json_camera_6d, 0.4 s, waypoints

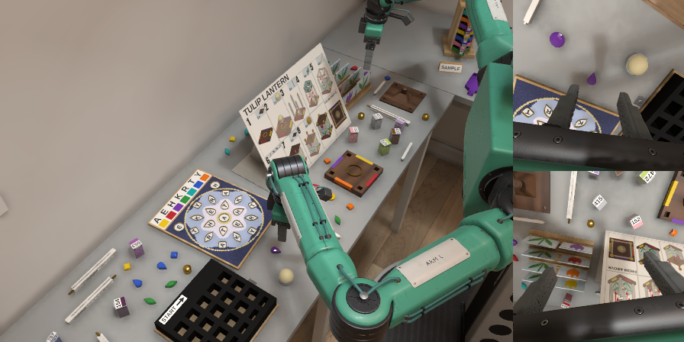R 349 -358 1574, 1 69 73, -28 70 -66, 110. L 73 145 1304, 1 69 73, -28 70 -66, 49. Base. Camera 1176, -1 -68 -73
{"right": {"position": [0.349, -0.358, 1.574], "rotation": [0.961, 0.196, -0.196, -0.277, 0.700, -0.658], "gripper": 0.110}, "left": {"position": [0.073, 0.145, 1.304], "rotation": [0.961, 0.197, -0.194, -0.276, 0.701, -0.658], "gripper": 0.049}, "base": [0.000, 0.000, 0.000]}

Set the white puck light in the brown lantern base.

{"right": {"position": [0.348, -0.357, 1.574], "rotation": [0.961, 0.196, -0.196, -0.277, 0.701, -0.657], "gripper": 0.110}, "left": {"position": [0.073, 0.229, 1.285], "rotation": [0.959, 0.202, -0.200, -0.284, 0.699, -0.657], "gripper": 0.049}, "base": [0.000, 0.000, 0.000]}
